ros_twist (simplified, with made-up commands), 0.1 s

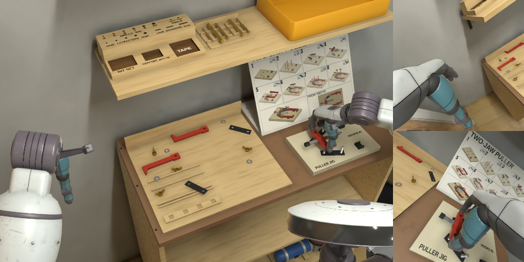R 661 -347 68, -1 1 -100, 100 0 -1, 54, tips 21 7 154, 22 107 155, 9 56 79. L 644 495 317, 0 0 -100, -100 0 0, 119, tips 22 14 152, 30 -130 154, 6 -130 154. Base. Camera -136 444 1195, 64 -26 -72, -40 -92 -2

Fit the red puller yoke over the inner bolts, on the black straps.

right_twist: {linear: {x: 0.004, y: -0.001, z: -0.002}, angular: {x: 0.00, y: 0.00, z: 0.00}}
right_gripper: {position: 0.039}
right_thumb: {thumb_x: 0.000, thumb_y: 0.000, thumb_z: 0.000}
right_index: {index_x: 0.000, index_y: 0.000, index_z: 0.000}
right_middle: {middle_x: 0.000, middle_y: 0.000, middle_z: 0.000}
left_twist: {linear: {x: 0.000, y: 0.000, z: 0.000}, angular: {x: 0.00, y: 0.00, z: 0.00}}
left_gripper: {position: 0.119}
left_thumb: {thumb_x: 0.000, thumb_y: 0.000, thumb_z: 0.000}
left_index: {index_x: 0.000, index_y: 0.000, index_z: 0.000}
left_middle: {middle_x: 0.000, middle_y: 0.000, middle_z: 0.000}
cmd_vel: {linear: {x: 0.000, y: 0.000}, angular: {z: 0.00}}
